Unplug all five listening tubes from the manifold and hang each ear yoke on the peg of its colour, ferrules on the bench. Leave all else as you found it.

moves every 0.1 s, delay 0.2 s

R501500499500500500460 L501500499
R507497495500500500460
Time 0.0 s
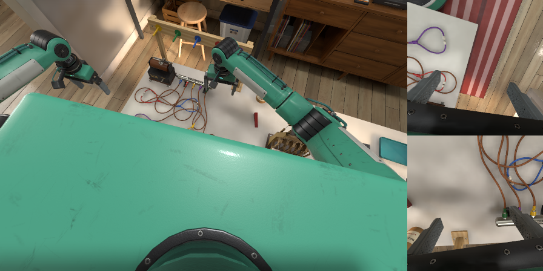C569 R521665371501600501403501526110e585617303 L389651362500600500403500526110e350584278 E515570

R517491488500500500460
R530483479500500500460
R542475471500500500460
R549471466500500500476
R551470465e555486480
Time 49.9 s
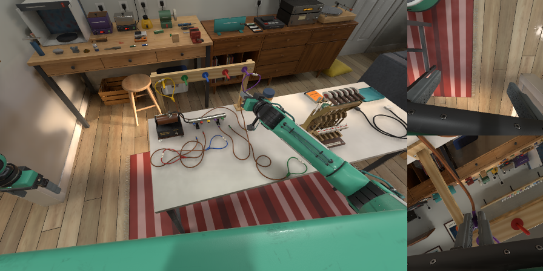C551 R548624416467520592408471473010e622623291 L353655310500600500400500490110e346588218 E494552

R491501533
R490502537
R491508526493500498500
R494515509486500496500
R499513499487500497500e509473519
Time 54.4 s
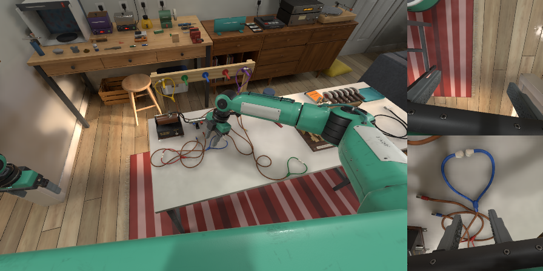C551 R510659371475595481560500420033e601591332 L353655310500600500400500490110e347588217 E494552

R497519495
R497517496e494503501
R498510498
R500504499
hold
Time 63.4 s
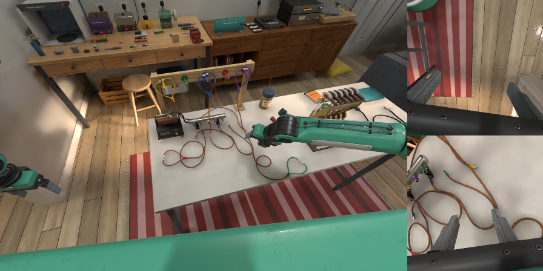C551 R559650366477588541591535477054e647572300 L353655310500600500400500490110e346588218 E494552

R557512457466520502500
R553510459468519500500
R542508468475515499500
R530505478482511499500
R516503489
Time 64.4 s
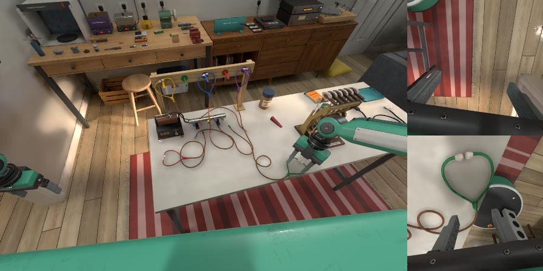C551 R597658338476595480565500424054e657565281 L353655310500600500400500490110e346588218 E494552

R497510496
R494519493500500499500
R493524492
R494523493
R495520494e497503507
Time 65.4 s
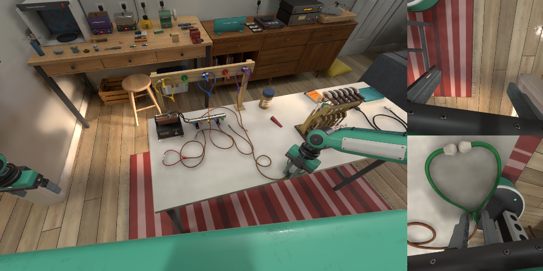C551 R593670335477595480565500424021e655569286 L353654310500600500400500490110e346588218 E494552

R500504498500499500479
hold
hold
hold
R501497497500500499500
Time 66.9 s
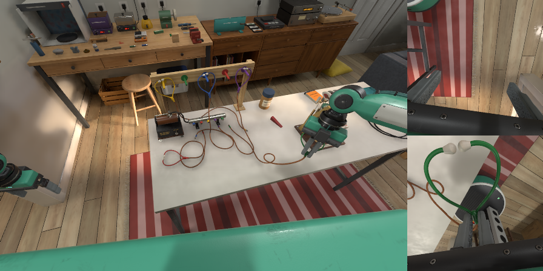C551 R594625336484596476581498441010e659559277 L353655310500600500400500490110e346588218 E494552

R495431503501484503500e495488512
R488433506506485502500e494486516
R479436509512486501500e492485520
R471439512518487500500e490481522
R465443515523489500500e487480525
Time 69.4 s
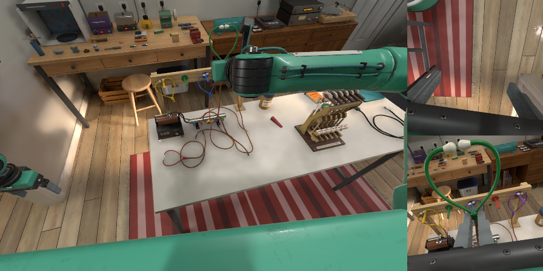C551 R516571382484539591598498519010e619547330 L353655310500600500400500490110e346588218 E494552

R474552520511498502500
R475552521511498502500e473536510
R476551520511498502500e472534508
R476550520511499502500e469534507
R475551520511499502500
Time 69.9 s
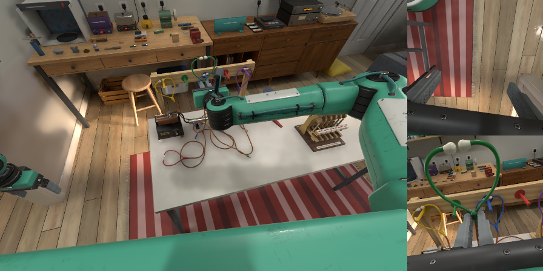C551 R501596393479519596598497522010e605567337 L353655310500600500400500490110e346588217 E494552

R475551520511499502500
R479546517510499501500
R484538513508499501500
R491525508505499501500
R498514503
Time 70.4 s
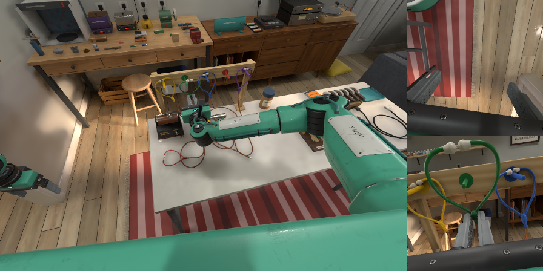C551 R488619403477499597597495523010e588585339 L354655310500600500400500490110e347588217 E494552

hold
hold
hold
hold
hold
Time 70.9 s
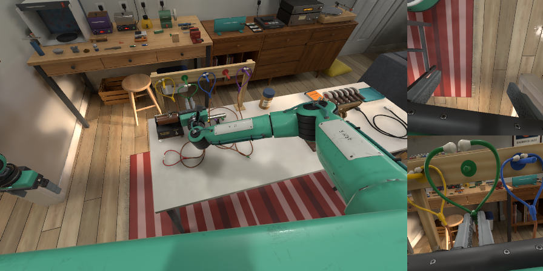C551 R486623405476497597597495524010e583590338 L354655310500600500400500490110e346588217 E494552

R502501500
hold
hold
hold
hold
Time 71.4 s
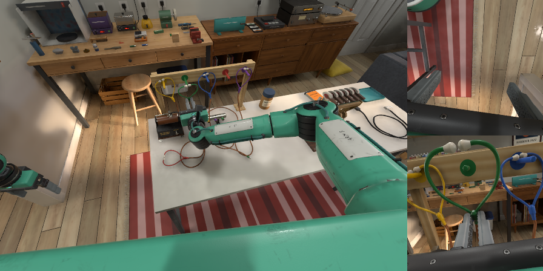C551 R486624405476497597597495524010e584590338 L354655310500600500400500490110e347588217 E494552

hold
hold
hold
hold
hold
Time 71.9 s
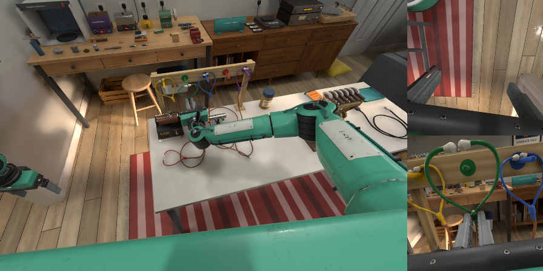C551 R486624405476497597597495524010e584590338 L354655310500600500400500490110e347588217 E494552

hold
hold
R499501510e493495503
R496501521501501501500e486496504
R493500528501502501500e482498504
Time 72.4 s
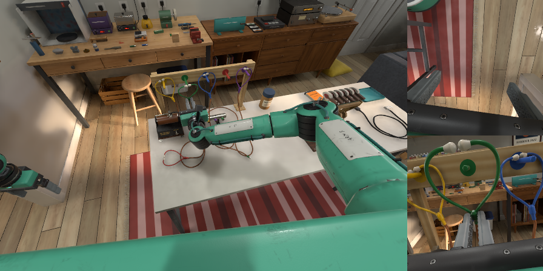C551 R486624406476497597597495524010e584590338 L354655310500600500400500490110e346588217 E494552

R492502529499502501500e481498504
R495507521490501498500e489491505
R499513509480501495500e500484505
R503514497476500494500e504481506
R503512491478500495500
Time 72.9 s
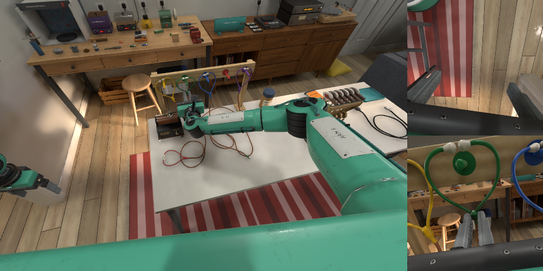C551 R483626418479505598598496521010e576589340 L354655310500600500400500490110e347588217 E494552

R502509492486500497500
R501506496
hold
hold
R501506499499500499540
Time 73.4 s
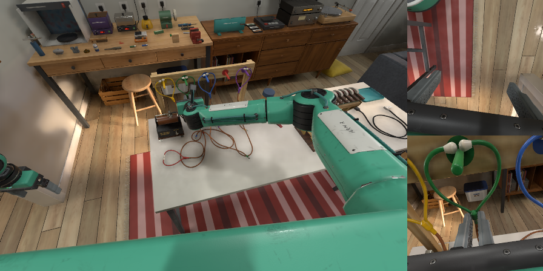C551 R483629417480530593597496522010e578583342 L354655310500600500400500490110e347588218 E494552

R501506499499500499540
R501505499499500500540
R501500500500500500521
hold
hold
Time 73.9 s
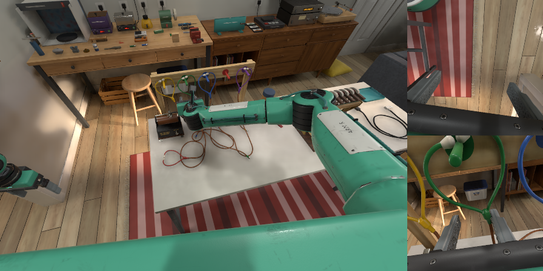C551 R483630417480531593597495522054e578583341 L354655310500600500400500490110e347588217 E494552

R502500497
R504504487
R508509475
R511513463
R512516456498501501500
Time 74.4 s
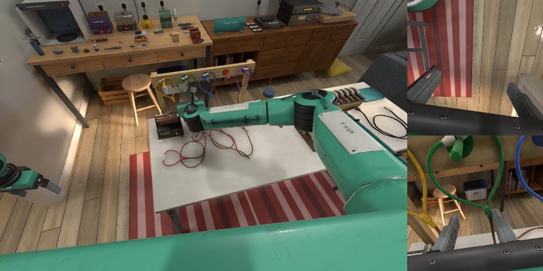C551 R484631413480531593597495522054e579583341 L354655310500600500400500490110e347588217 E494552

R509519453490505507500
R504521455482511514500e506516493
R499520462476516518500e497515495
R496518469474520519500e491517495
R495516474474523518500
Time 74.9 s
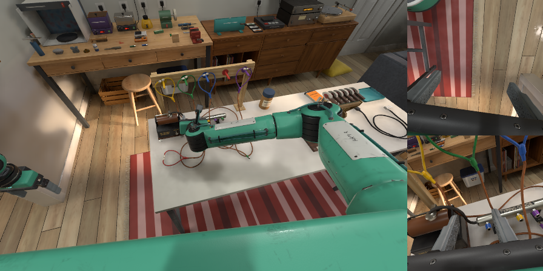C551 R488640391484544588599511512054e585591338 L354655310500600500400500490110e346588217 E494552

R494515475474526517500
R495514476475528514500
R494514474476530512500
R494513475479531510500
R494513475480533508500
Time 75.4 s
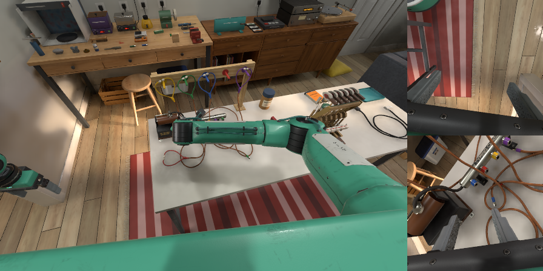C551 R485648378500578562584534457054e578602334 L354655310500600500400500490110e347588217 E494552

R495512475481534504500
R495512474482535501500
R495511474484536499500e465509493
R495510474485535497500e470495501
R496508478488530495500e476485508
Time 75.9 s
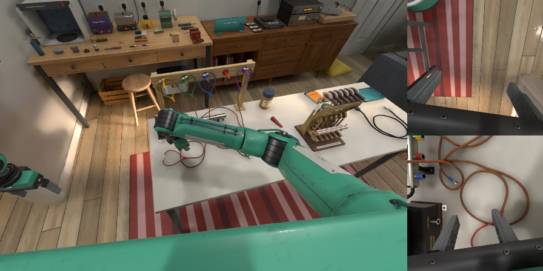C551 R482655365519595525537516409054e562613328 L354655310500600500400500490110e347588217 E494552

R497506483492524494500e481484508
R499504490496514496500e489490505
hold
hold
hold
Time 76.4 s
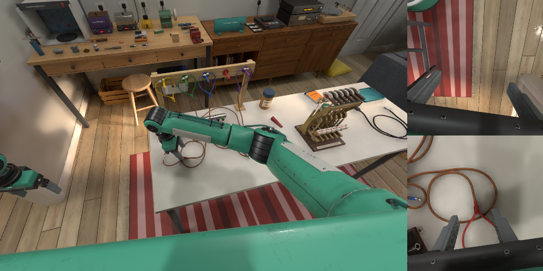C551 R480658356532595499496500400054e552609330 L354655310500600500400500490110e347588217 E494552

R501500500
hold
R500500500
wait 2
R501500499
hold
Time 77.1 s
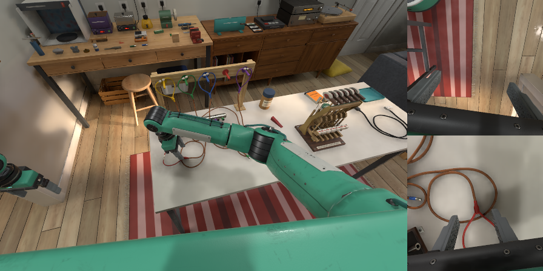C551 R480658357531595499497500400054e552609330 L354655310500600500400500490110e347588217 E494552

R502502499500500500468
R504510499e503496503
R507519498500501501500e506494505
R508522498e508493505
R508522498e505493505
R506520499e502496503
R505515500
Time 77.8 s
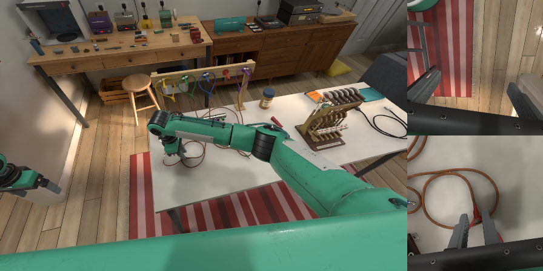C551 R482664356531595499496500400022e554608331 L354655310500600500400500490110e347588217 E494552

R503509499
hold
hold
hold
R502503499499500500478
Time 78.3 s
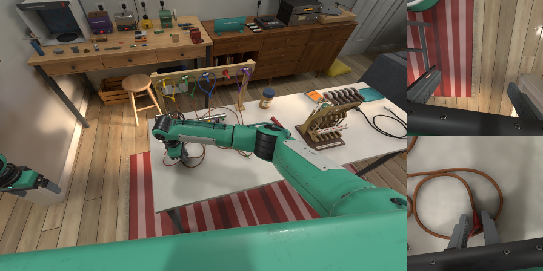C551 R483670356530595499496500400022e555608332 L354655310500600500400500490110e347588218 E494552

hold
hold
hold
R502496497500500503500
R502484497500500509500
R505468499501503515500
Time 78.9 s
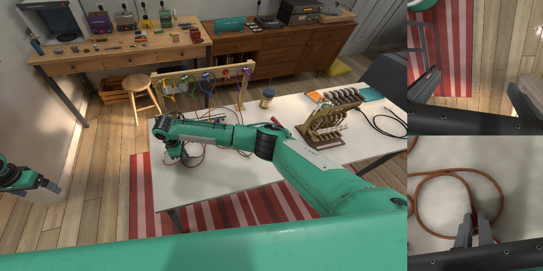C551 R483670357530595499496500400010e555607331 L354655310500600500400500490110e347588217 E494552

R510455500502508519500
R522449501503517517500
R535449502502528511500e548491499
R545451503501536506500e549478503
R550452504501540503500e551465506
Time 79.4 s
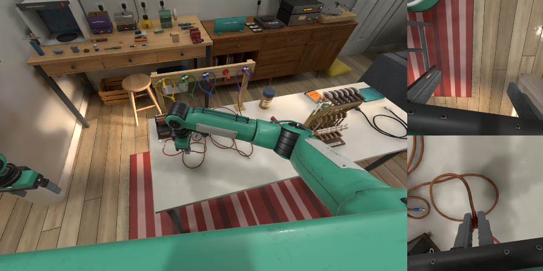C551 R488652356506600501484502401010e574607332 L354655310500600500400500490110e347587217 E494552

R552451504501541502500e552455506
R552450503500542503500e551457500
R552451503499542503500e549457495
R552452503498542503500e546463490
R552451503498542503500e544460487
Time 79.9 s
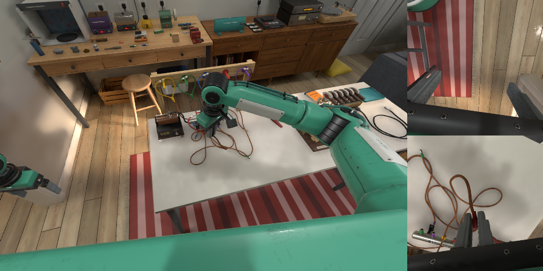C551 R512626358498600503424500435010e602591332 L354655310500600500400500490110e346588217 E494552

R552451503498542503500e543461483
R552451503498542503500e539467480
R552451504498542504500e536472477
R552452504498541504500e536465474
R552452503497541504500e533465473
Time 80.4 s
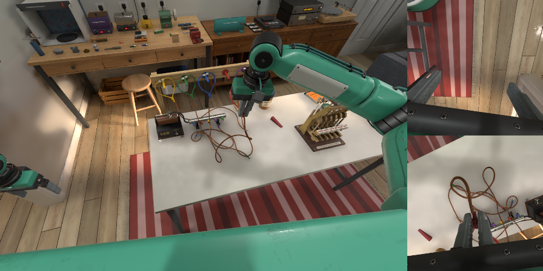C551 R539600360493600504400493505010e625572324 L353655310500600500400500490110e346587217 E494552

R552451503497541504500e526471475
R551451503496541504500e522477477
R551452503496541504500e520473475
R551453503496540505500e517473476
R551451503496541505500e514474478
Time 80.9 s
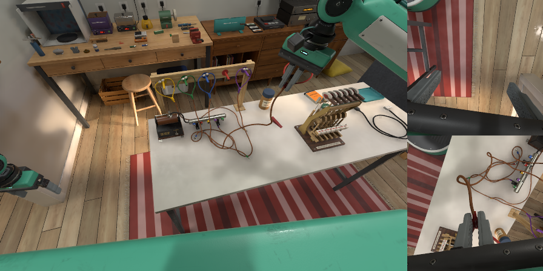C551 R565574362488599506432488572010e642557310 L353655310500600500400500490110e346587218 E494552

R551451503495540505500e510476482
R551452503495541504500e508474483
R551456501495541503500e506471483
R535478494498527498500e506473481
R506516485502504489500e506489485
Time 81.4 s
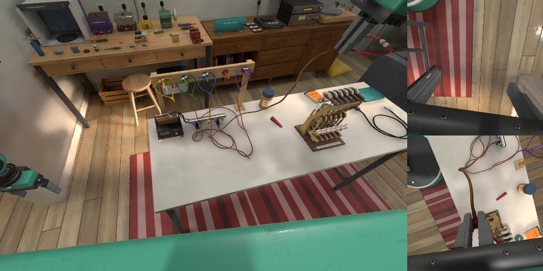C551 R592548364483598508501492600010e649544297 L353655310500600500400500490110e346587218 E494552

R481548480504485483500e503504495
R469558481503476482500e499507504
R465559483501472483500
R464558485501471484500
R464555494504471487500
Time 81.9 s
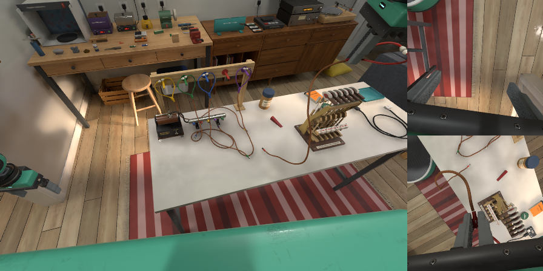C551 R593557358502599512503488599010e652541291 L353655310500600500400500490110e346587218 E494552

R463552507510470491500
R463547521515470495500
R464540534520470499500
R465535542524471500500
R466531545527473500500
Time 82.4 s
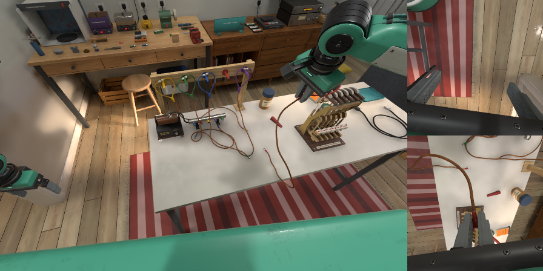C551 R574585359514594530450481584010e648546300 L353655310500600500400500490110e346587218 E494552

R466529546529474498500
R467528547531476496500
R467528546532478494500e487524516
R467527546533480492500
R468526545534482489500
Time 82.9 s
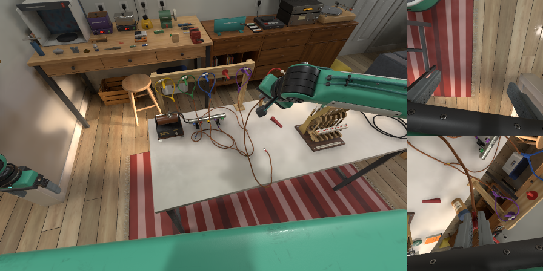C551 R555601382493570572417456535010e644558307 L353655310500600500400500490110e346587218 E494552

R469526543534486488500
R469527543535489487500e467542523
R470525542535492487500e461542523 Le501501501
R473522535532494488500e461538519
R480517526524497491500e467530514
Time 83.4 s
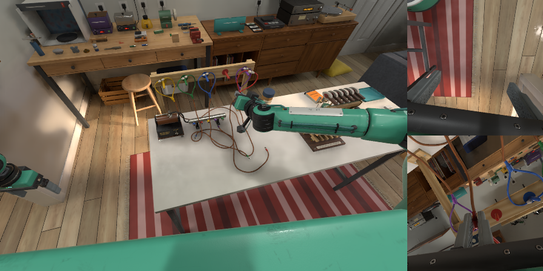C551 R539614403478527594407466488010e631577317 L353654310500600500400500490110e346587218 E494552

R489510516516499495500e478517509
hold
hold
R503500500
hold
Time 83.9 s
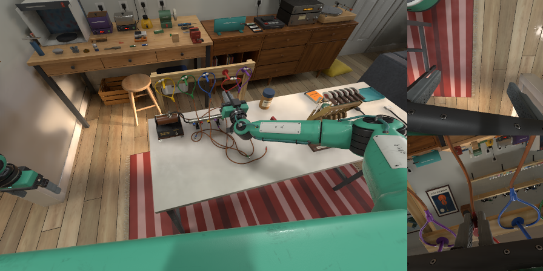C551 R528623417472489595405492471010e617591323 L353655310500600500400500490110e347588217 E494552

hold
hold
hold
hold
hold
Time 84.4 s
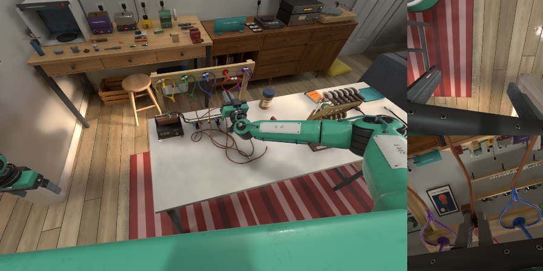C551 R528623417472490596405491472010e617591324 L353655310500600500400500490110e346588217 E494552

hold
hold
hold
hold
hold
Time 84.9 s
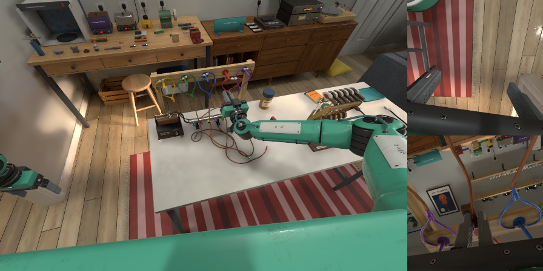C551 R528623417472490596405491472010e617591324 L353655310500600500400500490110e346588217 E494552

R498501510
R495501521
R493501529500500499500
R493503530498500499500e481496513
R495509522489500497500e488486513
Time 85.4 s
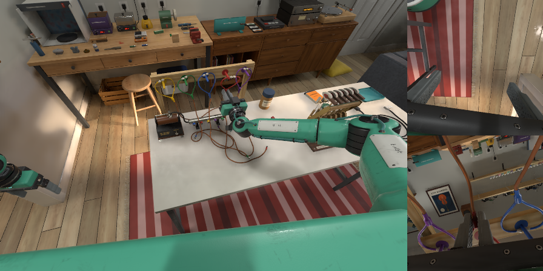C551 R527623422472489596405491471010e614592325 L353655310500600500400500490110e346588218 E494552

R498514510479500494500e498476511
R501515499476500493500e504470509
R502514492478500494500e504469508
R502509493486500497500
hold
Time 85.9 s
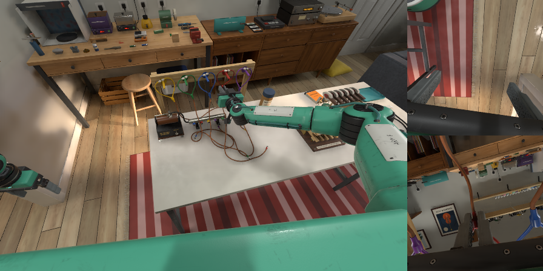C551 R524627431473514595404492473010e610584330 L353655310500600500400500490110e346588217 E494552

R501506499
hold
R501506499499500500540
R501506499499500500540
R501502500499500500534
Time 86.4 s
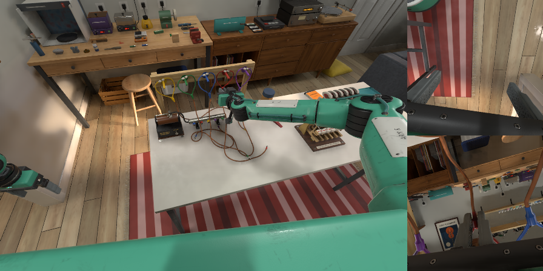C551 R525628430473525593404491474010e611579332 L353655310500600500400500490110e346588218 E494552

hold
R502500496
R505505485
R508510473e514503491
R512514460e520505486
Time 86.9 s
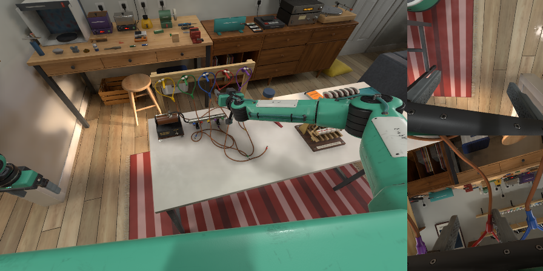C551 R525630429473527593404491474054e611579331 L353655310500600500400500490110e346588217 E494552

R514514452e523506483
R515512447e525504481
R515506447e526501480
R514498447e526499479
R514493448e526496479
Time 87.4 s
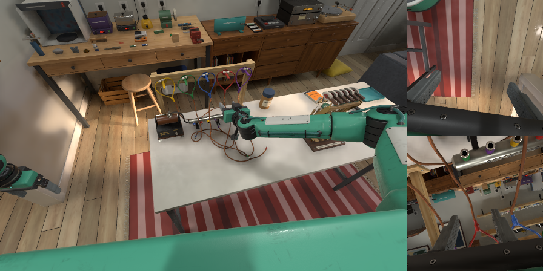C551 R530636408473527593404491475054e622583323 L353655310500600500400500490110e346588217 E494552

R513491455e522495481
R510494464e516495486
R506497480
R502499493
hold
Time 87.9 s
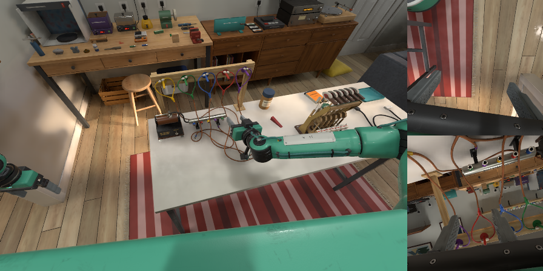C551 R537633384473527593404491475054e634582314 L353655310500600500400500490110e346588218 E494552

hold
hold
hold
R501501499
hold
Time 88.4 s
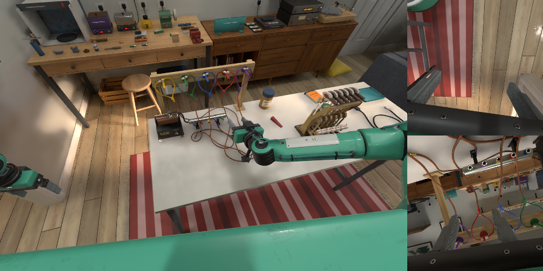C551 R537632382473526593404491474054e634581313 L353655310500600500400500490110e346588218 E494552

R501501499
hold
hold
hold
R501501499
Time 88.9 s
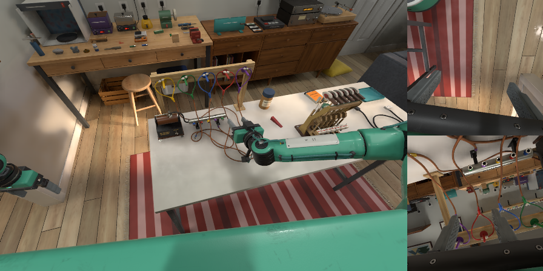C551 R537632382473526593404491474054e634582313 L353655310500600500400500490110e346588218 E494552

done
